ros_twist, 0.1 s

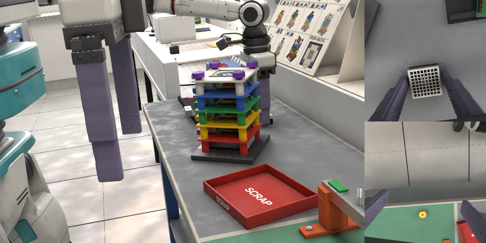R 403 -429 208, 0 0 -100, 0 100 0, 128. L 625 212 19, 0 0 -100, -22 98 0, 62. Base. Camera 510 -901 379, -7 95 -30, 99 4 -11

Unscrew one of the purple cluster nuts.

right_twist: {linear: {x: 0.000, y: 0.000, z: 0.000}, angular: {x: 0.00, y: 0.00, z: 0.00}}
right_gripper: {position: 0.128}
left_twist: {linear: {x: -0.007, y: -0.011, z: 0.139}, angular: {x: 0.00, y: 0.00, z: -0.44}}
left_gripper: {position: 0.062}
cmd_vel: {linear: {x: 0.000, y: 0.000}, angular: {z: 0.00}}
